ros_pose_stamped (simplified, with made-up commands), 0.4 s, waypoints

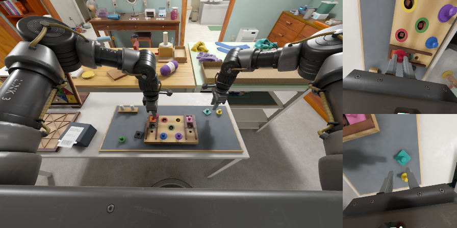R 586 -249 99, 0 0 -100, 100 1 0, 33. L 507 98 121, 0 0 -100, -100 -1 0, 16. Base. Head 1 53. Camera 124 1 623, 60 1 -80, 2 -100 0
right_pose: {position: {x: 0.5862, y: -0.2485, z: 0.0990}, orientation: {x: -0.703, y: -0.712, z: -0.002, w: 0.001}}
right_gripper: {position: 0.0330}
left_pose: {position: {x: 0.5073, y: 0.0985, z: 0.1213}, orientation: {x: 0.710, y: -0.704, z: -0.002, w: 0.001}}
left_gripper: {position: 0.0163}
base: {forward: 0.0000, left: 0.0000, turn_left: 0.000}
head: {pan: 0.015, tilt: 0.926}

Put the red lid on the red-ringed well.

right_pose: {position: {x: 0.5972, y: -0.3076, z: 0.0813}, orientation: {x: -0.703, y: -0.711, z: -0.001, w: 0.000}}
left_pose: {position: {x: 0.5137, y: 0.0526, z: 0.1015}, orientation: {x: 0.711, y: -0.703, z: 0.001, w: 0.000}}
left_gripper: {position: 0.0101}
